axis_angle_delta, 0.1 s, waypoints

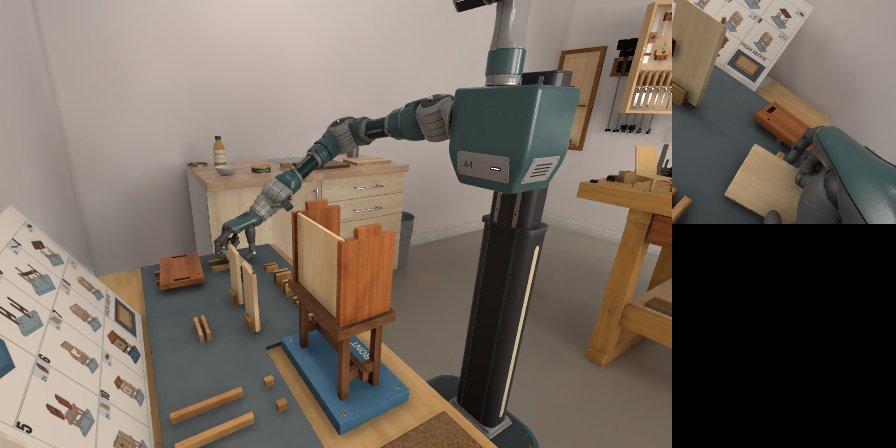R 575 -370 20, 28 16 -95, 95 8 29, 37, tips 15 11 113, 15 83 115, 6 43 75, -10 40 67, -22 39 59. Base. Camera 788 511 418, -49 -81 -32, -86 52 2

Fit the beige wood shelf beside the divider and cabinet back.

position: 0.0 0.0 -1.4; rotation: -0.05 -0.14 -0.99 0.1; gripper: 3.8; thumb: 0.0 0.0 0.0; index: 0.0 0.0 -0.1; middle: 0.0 0.0 0.0; ring: 0.0 0.0 0.0; little: 0.0 0.0 0.0
base: 0.1 0.0 -0.1
